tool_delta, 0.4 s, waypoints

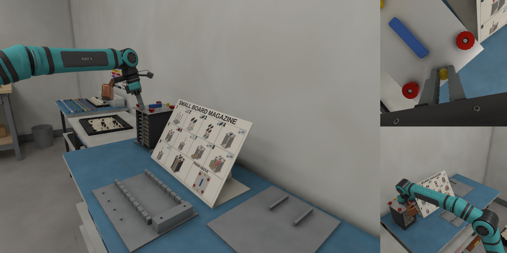R -222 247 1011, 28 96 5, 20 0 -98, 14. Base. Camera 463, 1 32 95, 100 -4 0

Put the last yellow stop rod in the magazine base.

R500501501500500500514 B500500500
